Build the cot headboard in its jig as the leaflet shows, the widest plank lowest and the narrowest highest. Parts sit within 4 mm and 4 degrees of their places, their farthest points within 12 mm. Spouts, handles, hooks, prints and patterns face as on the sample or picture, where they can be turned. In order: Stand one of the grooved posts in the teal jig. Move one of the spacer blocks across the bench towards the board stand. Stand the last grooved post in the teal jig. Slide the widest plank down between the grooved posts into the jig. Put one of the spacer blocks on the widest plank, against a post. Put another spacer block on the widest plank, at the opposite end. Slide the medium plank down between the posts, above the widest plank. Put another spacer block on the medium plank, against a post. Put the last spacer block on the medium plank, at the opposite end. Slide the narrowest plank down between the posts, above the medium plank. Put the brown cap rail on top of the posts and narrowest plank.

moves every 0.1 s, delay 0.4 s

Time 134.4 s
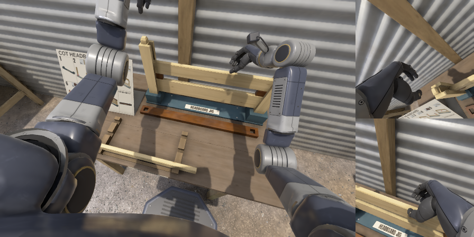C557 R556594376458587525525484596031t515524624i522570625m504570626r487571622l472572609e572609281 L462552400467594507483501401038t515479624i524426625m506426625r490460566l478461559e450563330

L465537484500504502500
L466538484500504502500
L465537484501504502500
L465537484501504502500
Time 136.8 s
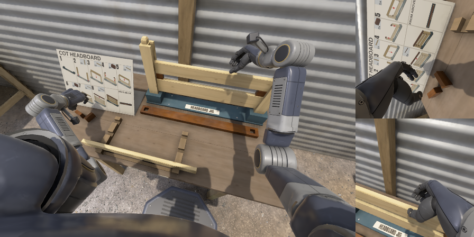C557 R557595376458587525525484596031t515524624i522570625m504570626r487571622l472572609e572609281 L367648363452583529449500414039t515480624i524425625m506426625r490460566l478461560e425626273

L500499499
hold
hold
hold
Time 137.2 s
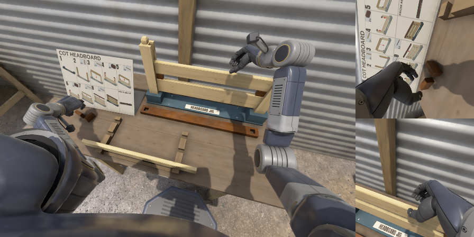C557 R557595376458587525525484596031t515524624i522570625m504570626r487571622l472572609e572609281 L362653361451582529448500415039t515480624i524425625m506426625r490460566l478461560e423625272

hold
L501498500
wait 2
L501499499
hold
L501500499
L501504501501500501500
L501510502
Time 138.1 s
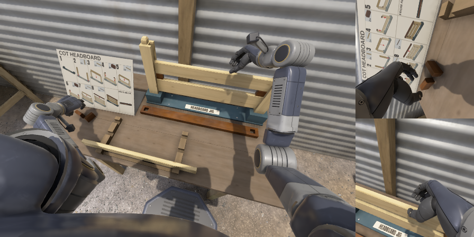C557 R557595376458587525525484596031t515524624i522570625m504570626r487571622l472572609e572609281 L363653362451582529448500415039t515480624i524425625m506426625r490460566l478461560e423625272

L500514502501501500500
L500515500t500496500i500503500m500504500
L500516499t500489500i500511500m500512500
L501515499t500489500i500511500m500512500
L501511499t500490500i500511500m500512500
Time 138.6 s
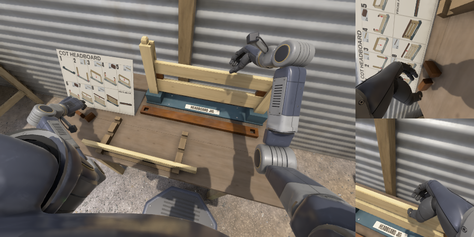C557 R557595376458587525525484596031t515524624i522570625m504570626r487571622l472572609e572609281 L363657363451582531447500415039t515480624i524425625m506426625r490460566l478461560e424625272

L501508499t500491500i500509500m500505500
Lt500503500i500504500m500500499
L501501499t501496498i499501499m500504498
Lt502485494i498506497m500509496r500499498l501499498
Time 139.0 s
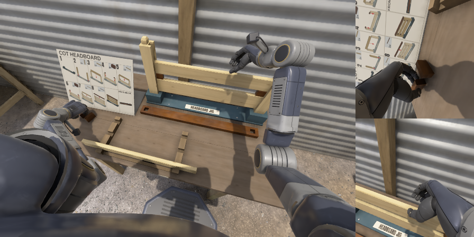C557 R557594376458587525525484596031t515524624i522570625m504570626r487571622l472572609e572609281 L363664363451582531447501415018t515470624i524436625m506437625r490460566l478461560e425626272

Lt504474490i498510496m499513495r500500497
L501497499t503473490i498511496m499513494r500500497l501500497
L502486500i498512496r500500497l501500497e497500498
L505473500t503475490r500500497
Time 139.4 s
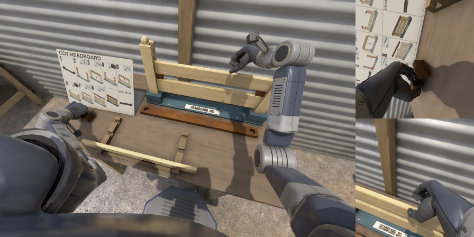C557 R557595376458587525525484596031t515524624i522570625m504570626r487571622l472572609e572609281 L363665363451582531447501415014t515469624i524440625m506440625r490460566l479461559e425626272

L512462502500498500500r500500497l500500498
L521457504r500500497l500500498
L529457507500498500500
L534459509500497500500t502475490r500499497l500499498
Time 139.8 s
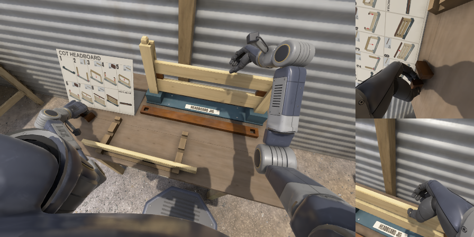C557 R557594376458587525525484596031t515524624i522570625m504570626r487571622l472572609e572608281 L363661363451582531447501415012t515467624i523440625m506441625r490460562l479461556e424626272

L536461509500497500500
L536461508500497500500
L536461508500497500500m500513494r499499499l500499499
L536461509500497500500
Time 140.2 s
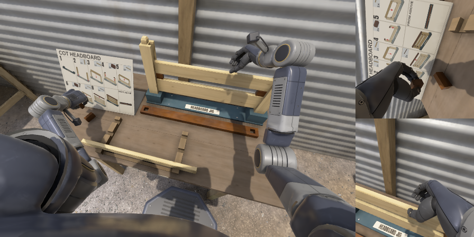C557 R557594376458587525525484596031t515524624i522570625m504570626r487571622l472572609e572608282 L375641366450582529450500413012t515467624i523439625m506441625r490460559l479460553e426626273

L536461509500497500500
L536461509500497500500r500499499l500499499
L536461509500497500500
L536461509500497500500
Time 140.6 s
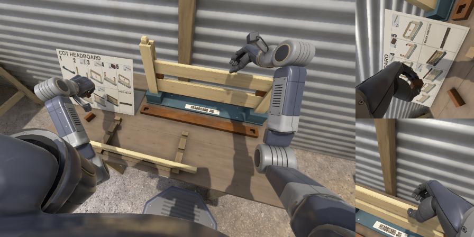C557 R556594376458587525525484596031t515524624i522570625m504570626r487571622l472572609e572608282 L391625370449582526454500411012t515467624i523440625m507440625r490459557l478459552e427625277

L536461508500497499500e494481529
L536461508500497499500
L535461509500497500500
L536461509500498500500
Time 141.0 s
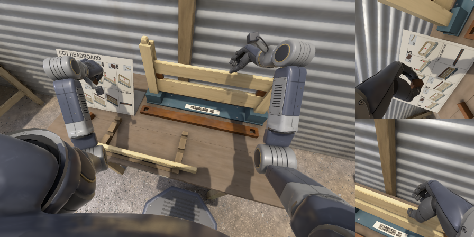C557 R556594376458587525525484596031t515524624i522570625m504570626r487571622l472572609e572608282 L405610374447581524458500409012t515467624i523440625m507440625r490458556l478458551e426622285

L536461509500498500500
L536462508500497500500
L537463509500497500500
L539465509500497500500t502476490m498514493r500499500
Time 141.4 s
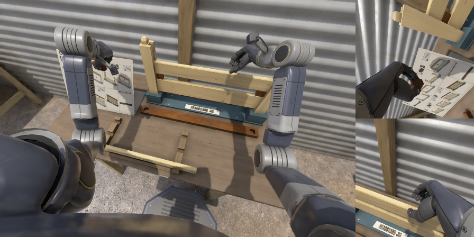C557 R556595376458587525525484596031t515524624i522570625m504570626r487571622l472572609e572609281 L422591379447582522463500407012t515467624i523440625m507440625r490458556l478458551e425610303

L543470510501497500500
L546475511501497500500
L548482512500497500500
L550488513500497500500
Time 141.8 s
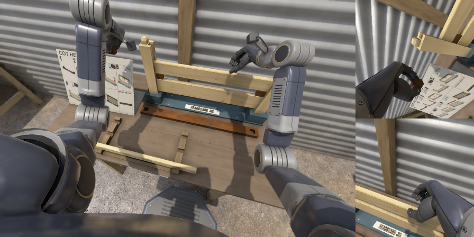C557 R556595376458587525525484596031t515524624i522570625m504570626r487571622l472572609e572609281 L436577383446582519466500406012t515467624i523440625m507440625r490458556l478458551e429599314

L551493513500497500500
L549498512501498500500
L540508509501498500500
L529516507
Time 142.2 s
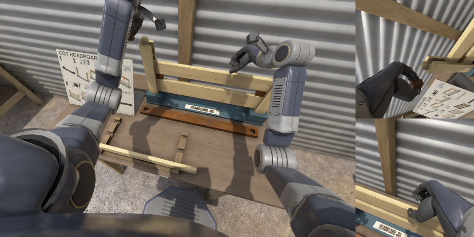C557 R556595376458587525525484596031t515524624i522570625m504570626r487571622l472572609e572609281 L459567389445582516472500404012t515467624i523440625m506441625r490457556l478458551e445584325

L516519504500499500500
L505516501
L500508499
L499502498
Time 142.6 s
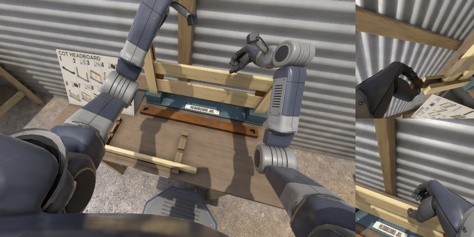C557 R556595376458587525525484596031t515524624i522570625m504570626r487571622l472572609e572609281 L477570394444582514475500403012t515467624i523440625m506441625r490457556l478458551e456581327

Lt501476490
L500499499
hold
L499499499501502500500
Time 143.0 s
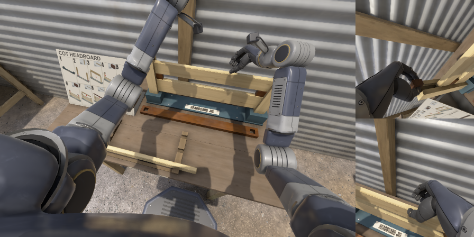C557 R556595376458587525525484596031t515524624i522570625m504570626r487571622l472572609e572609281 L478574394444582514476500403012t515467624i523440625m506441625r490457556l478458551e457583326

L498500499502503500500
L497502499502503500500
L497505500501503500500
L499508500
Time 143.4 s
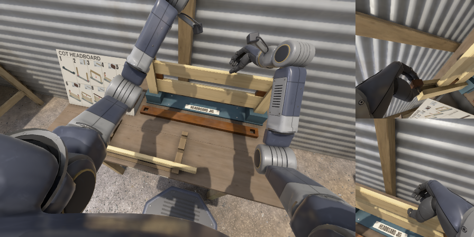C557 R556595376458587525525484596031t515524624i522570625m504570626r487571622l472572609e572609281 L478574395444582515475501403012t515467623i523440625m506441625r490457556l478458551e456584325

L500510499
L500514498
L499517499e495510496
L499524499e493514494
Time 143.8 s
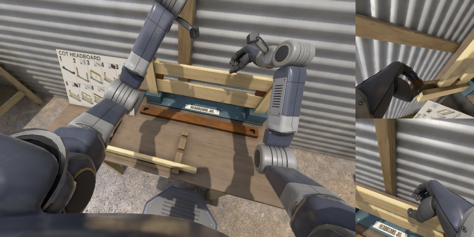C557 R556595376458587525525484596031t515524624i522570625m504570626r487571622l472572609e572609281 L477576395445581519471502404012t515467623i523440625m506441625r490457556l478458551e455586325

L498530499
L499528499
L499522499
L499516499
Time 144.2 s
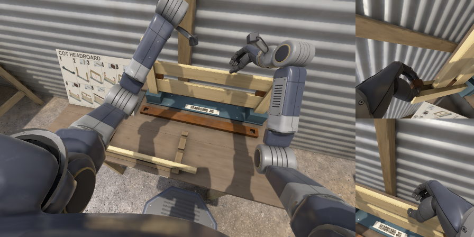C557 R556594376458587525525484596031t515524624i522570625m504570626r487571622l472572609e572609281 L477585395445581519471502404012t514467623i523440625m506440625r490457556l478458551e452592322

L499512499
L500506499
hold
hold
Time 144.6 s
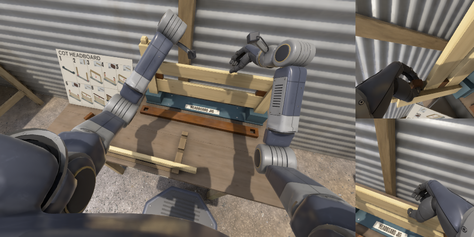C557 R556594376458587525525484596031t515524624i522570625m504570626r487571622l472572609e572608281 L477594395445581519471502404012t514467623i523440625m506440625r490457556l478458551e451597319

hold
hold
L499500498
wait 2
L499499499
Lt501477491i499511496m499515493
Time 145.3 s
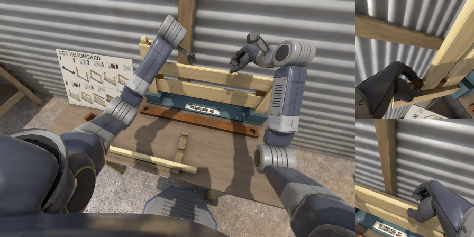C557 R556594376458587525525484596031t515524624i522570625m504570626r487571622l472572609e572608281 L477597395445581519471502404012t514467623i523440625m506440625r490457556l478458551e451599318

Lt501482494i499509497m500511495
Lt500494498i500503499m500504498
Lt500501500i499499500m500499500
Lt500502500i499497500m500498500
Lt500502500i500496500m500497500
Lt500502500i500497500
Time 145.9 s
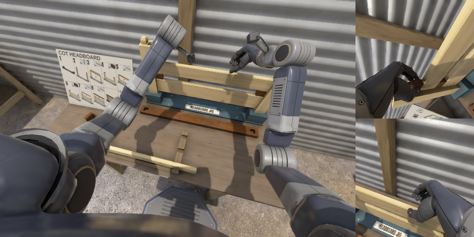C557 R556594376458587525525484596031t515524624i522570625m504570626r487571622l472572609e572608281 L477597395445581519471502404012t514468624i524440625m506440625r490457556l478458551e450599318

Lm500498500
Lm500498500r500501502l500502503
L501498498t501504500i500496500m500494500r500502506l500501503
L507488497t501509501i500491500m500490500r500501505l501502506
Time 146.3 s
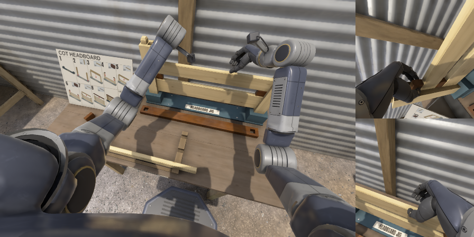C557 R556594376458587525525484596031t515524624i522570625m504570626r487571622l472572609e572608281 L477597395445581519471502404018t514470624i523436625m506437625r490457556l478458551e450599318

L514477494501499499500r500501503l500500503
L514471486502497496500r500500502l500500503
L508472478503494493500r500500502l500500502
L488489471504492489500r500500502
L468508467504490486500r500500502
